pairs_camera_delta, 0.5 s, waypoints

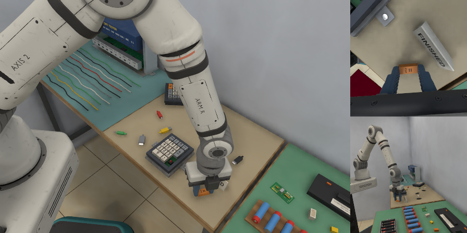R 81 211 706, -4 71 70, 98 -12 18, 35. Base. Camera 1479, 4 -72 -69

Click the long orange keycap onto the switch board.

position x=-39 y=-70 z=-11 rotation rx=+0.6 ry=-13.2 rz=-12.8 grip=-3 | base forward=+0 left=+0 turn_left=+0.0
